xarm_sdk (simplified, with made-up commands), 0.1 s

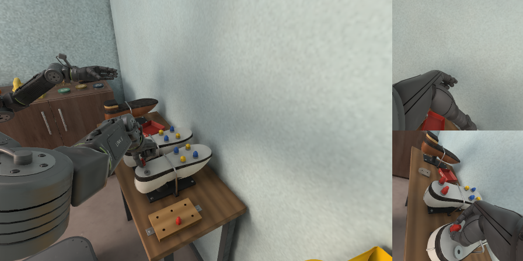R 437 -217 134, -2 -2 -100, 81 59 -3, 3, tips 11 29 104, 14 52 105, 6 37 53, -8 34 49, -18 33 44. L 497 202 301, 51 -85 -9, -86 -52 2, 81, tips 13 10 103, 18 -89 104, 3 -89 105, -11 -90 102, -24 -88 86. Base. Camera 238 -736 592, 53 66 -53, 79 -61 3
right.set_servo_cartesian([437.4, -216.8, 134.1, -178.4, 0.0, 126.1])
right.set_gripper_position(34)
right.move_thumb(10.6, 28.9, 103.6)
right.move_index(13.8, 52.3, 105.3)
right.move_middle(5.6, 37.1, 53.4)
right.move_ring(-7.9, 33.9, 48.7)
right.move_little(-17.7, 33.2, 44.3)
left.set_servo_cartesian([497.1, 201.5, 300.6, 165.8, -84.6, -44.7])
left.set_gripper_position(850)
left.move_thumb(12.6, 10.3, 103.3)
left.move_index(17.8, -89.0, 104.3)
left.move_middle(3.3, -89.5, 105.3)
left.move_ring(-10.6, -90.1, 102.1)
left.move_little(-23.6, -87.9, 85.7)
base.move(0.0, 0.0, 0.0)

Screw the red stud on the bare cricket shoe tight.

right.set_servo_cartesian([438.8, -216.0, 135.5, -180.2, -0.1, 98.5])
right.set_gripper_position(0)
right.move_thumb(15.3, 42.9, 98.8)
right.move_index(16.1, 35.4, 99.2)
right.move_ring(-7.9, 34.0, 48.5)
right.move_little(-17.6, 33.7, 44.0)
left.set_servo_cartesian([496.8, 201.7, 301.0, 166.8, -84.7, -45.8])
base.move(-0.2, -0.1, 0.0)
